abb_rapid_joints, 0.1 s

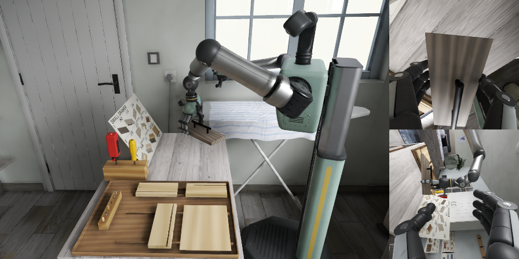R joints 85 82 -95 99 2 72 83, 506 -267 340, 2 100 0, 1 0 100, 75, tips 0 -47 145, 23 46 147, 0 45 146, -23 46 147. L joints 121 12 -125 95 -61 29 -127, 535 67 156, -4 2 -100, -46 -89 0, 90, tips 0 56 145, 23 -52 146, 0 -52 146, -23 -52 147. Torso joints 693. Base. Camera 76 1222 725, 33 -84 -42, -93 -36 -2
T_ROB_R: MoveAbsJ [85.0,81.7,-94.6,99.0,2.2,71.7,82.7], vmax, fine, tool0;
T_ROB_R: g_MoveTo 75.0;
T_ROB_R: Set_thumb [0.0,-47.4,144.9];
T_ROB_R: Set_index [23.0,45.6,146.5];
T_ROB_R: Set_middle [0.0,45.3,146.2];
T_ROB_R: Set_ring [-23.0,45.6,146.6];
T_ROB_L: MoveAbsJ [120.9,12.0,-124.7,95.2,-61.4,29.4,-126.9], vmax, fine, tool0;
T_ROB_L: g_MoveTo 90.4;
T_ROB_L: Set_thumb [0.0,56.1,145.0];
T_ROB_L: Set_index [23.0,-51.8,146.5];
T_ROB_L: Set_middle [0.0,-52.0,146.5];
T_ROB_L: Set_ring [-23.0,-52.2,146.5];
Set_torso [693.0];
Set_base [0.0,0.0,0.0];

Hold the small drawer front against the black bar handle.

T_ROB_R: g_MoveTo 75.5;
T_ROB_R: Set_index [23.0,45.7,146.5];
T_ROB_R: Set_middle [0.0,45.6,146.2];
T_ROB_R: Set_ring [-23.0,45.7,146.6];
T_ROB_L: MoveAbsJ [122.0,14.3,-124.9,94.2,-63.6,31.2,-123.8], vmax, fine, tool0;
T_ROB_L: g_MoveTo 75.7;
T_ROB_L: Set_thumb [0.0,13.6,139.1];
T_ROB_L: Set_index [23.0,-27.3,145.4];
T_ROB_L: Set_middle [0.0,-28.4,145.5];
T_ROB_L: Set_ring [-23.0,-29.7,145.4];
